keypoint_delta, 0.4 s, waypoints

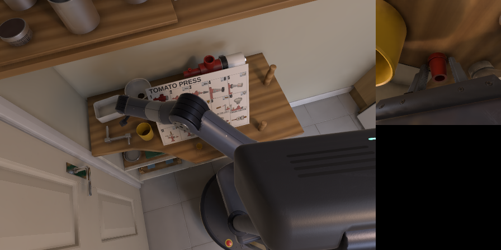R -260 951 487, 17 94 29, -87 0 50, 46. Base. Camera 974, -6 91 40, 100 7 0

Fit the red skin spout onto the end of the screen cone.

R500497500486500508514500492 B500500500
